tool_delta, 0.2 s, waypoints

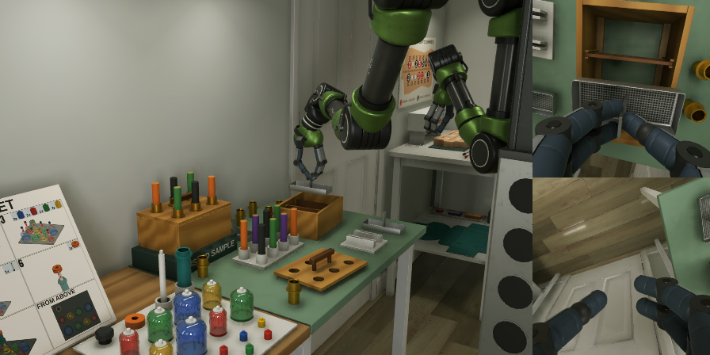R 528 271 1668, -13 96 24, -77 5 -64, 25, tips 0 -22 145, 12 20 146, -12 21 147. L 135 396 1581, 9 100 -5, -88 10 47, 0, tips 0 8 145, 12 -7 147, -12 -7 147. Base. Camera 554, 0 25 97, 100 0 0

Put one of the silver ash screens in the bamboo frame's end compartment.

R500502499500500500501t500500500i500500500m500500500 L502500500500500500500t500492496i500507497m500507497 B507464500
